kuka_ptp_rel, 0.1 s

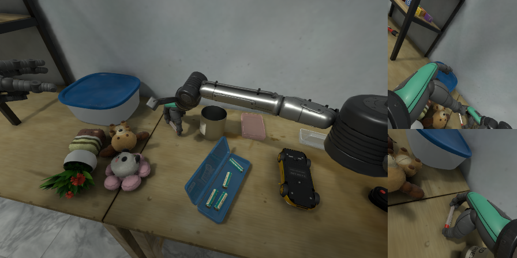R joints 102 20 -94 72 65 -52 37, 689 5 16, 0 0 -100, 91 41 0, 62, tips 15 6 124, 24 83 125, 6 83 125, -10 41 60, -21 40 55. L joints -16 79 37 130 41 -24 126, 578 257 256, 56 -80 -21, -82 -57 -2, 96, tips 15 12 123, 23 -106 124, 6 -106 125, -10 -40 67, -21 -39 60. Torso joints 120. Base. Head -6 25. Camera 223 -9 416, 74 -9 -67, -10 -99 3

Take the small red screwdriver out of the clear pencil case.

R: PTP_REL {A1 0.50, A2 0.09, A3 0.47, A4 0.08, A5 0.50, A6 -0.68, A7 -0.42}
R: GRIP(47.6)
